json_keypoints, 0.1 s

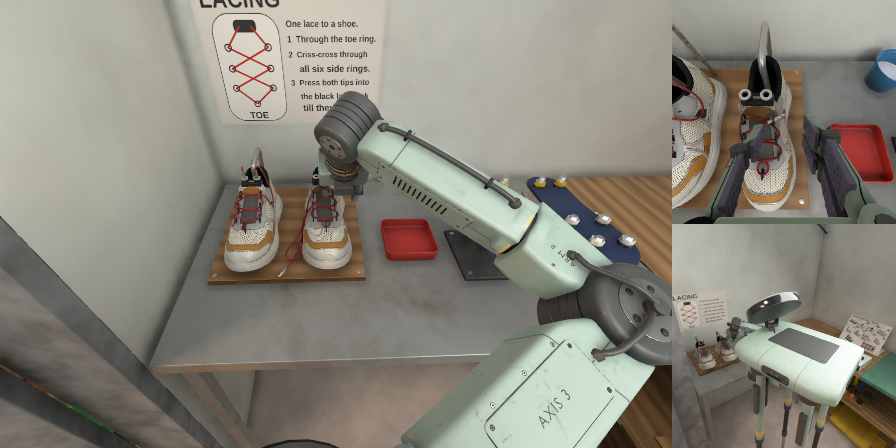R 738 -189 158, 57 -15 -81, -26 -97 0, 48. Base. Head -17 41. Camera 237 -25 524, 72 -22 -66, -29 -96 0
{"arm": {"points": [669.4, -171.1, 255.5, 746.2, -155.8, 158.4, 728.8, -221.6, 158.1]}, "base": [0.0, 0.0, 0.000], "head": [-0.299, 0.722]}

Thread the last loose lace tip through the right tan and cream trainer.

{"arm": {"points": [669.0, -171.3, 255.7, 743.0, -168.2, 158.9, 731.5, -208.8, 158.0]}, "base": [-0.1, 0.0, 0.000]}
